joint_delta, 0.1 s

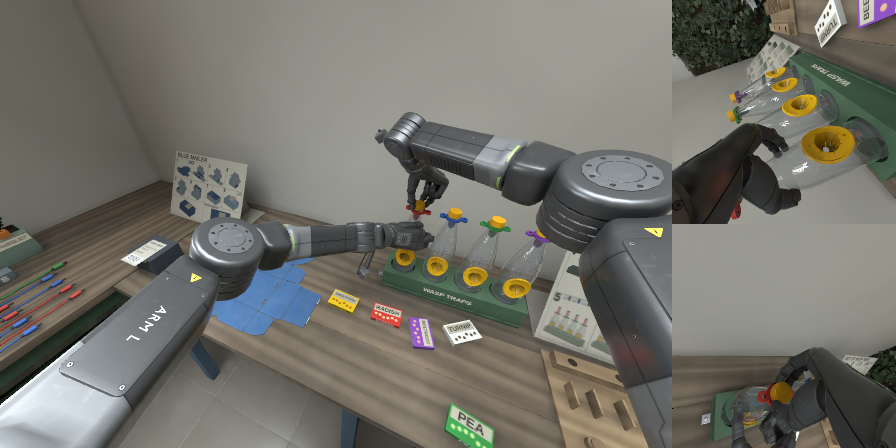R joints 106 18 -106 57 72 -94 97, 639 -226 308, 0 1 -100, 48 -88 -1, 23, tips 15 28 124, 24 65 125, 6 67 125, -10 42 56, -22 42 51. L joints 88 -7 -116 50 45 8 -18, 634 -224 205, 85 -37 -37, 40 92 0, 52, tips 14 -13 125, 23 -81 125, 6 -80 125, -10 -43 56, -22 -41 51. Torso joints 360. Base. Head 0 36. Camera 85 -1 647, 80 0 -59, 0 -100 0

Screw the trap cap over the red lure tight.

R500496499495499497499485t500511497i499495499m500493498r500501500l500500500 L499500500498500502501486t505469493i499517498m500516496r500500500l501501501 B500500500 E501500
